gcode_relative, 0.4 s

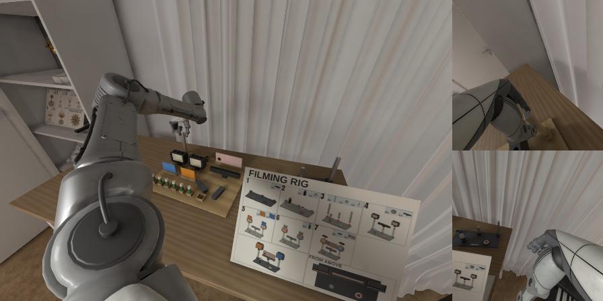R 649 -146 320, -10 28 -95, 98 21 -4, 104, tips 9 -10 133, 25 112 135, 7 113 135, -11 113 131. L 525 835 149, 10 5 -99, 41 -91 -1, 13, tips 15 -30 134, 16 -72 136, 7 -47 80, -11 -43 71. Base. Head 46 33. Camera 123 71 586, 58 61 -55, 72 -69 0

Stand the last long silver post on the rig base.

T2 G91 G1 X0.3 Y0.0 Z-0.3 A0.0 B0.0 C0.0 S10.6
T2 M100 (thumb) -0.5 -2.0 1.0
T2 M100 (index) -0.5 3.4 0.0
